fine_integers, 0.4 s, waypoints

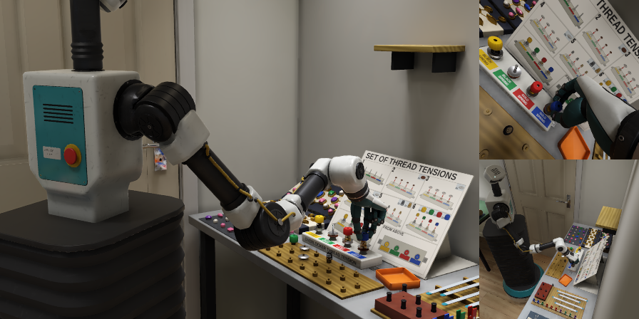R 557 -429 85, 0 -1 -100, 97 -26 0, 19, tips 15 29 124, 24 62 125, 6 63 126, -10 41 58, -22 41 52. Base. Camera -954 -916 617, 85 49 -20, 50 -87 -1
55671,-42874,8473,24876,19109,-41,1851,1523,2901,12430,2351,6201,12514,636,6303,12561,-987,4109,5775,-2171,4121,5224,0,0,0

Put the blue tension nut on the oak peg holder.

55794,-42811,8805,23134,21248,19,351,1525,3842,12228,2288,5852,12417,628,5768,12374,-989,4185,5662,-2155,4173,5171,11,-1,-2
